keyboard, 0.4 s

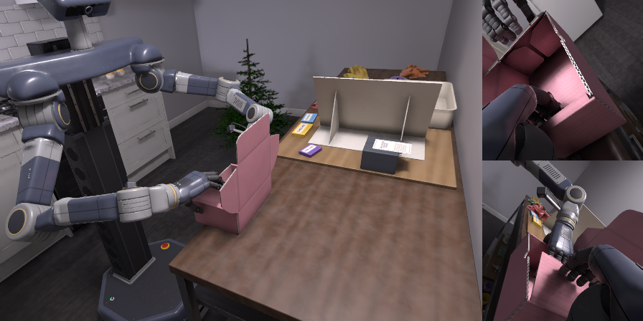R -132 495 681, 38 84 39, 54 -54 64, 67, tips 15 6 125, 22 89 125, 4 88 125, -12 87 122, -27 87 110. L -16 570 826, 8 100 -5, 44 1 90, 46, tips 15 -16 124, 21 -77 124, 4 -77 125, -13 -78 121, -27 -80 109. Base. Camera 587, -4 49 87, 100 8 0

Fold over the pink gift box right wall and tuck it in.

R> d9 f22 s3 k13 q2 j6 x13 thumb 0 4 0 index 0 -5 0 middle 0 -3 0 ring 0 -5 0 L> z10 index 0 2 0
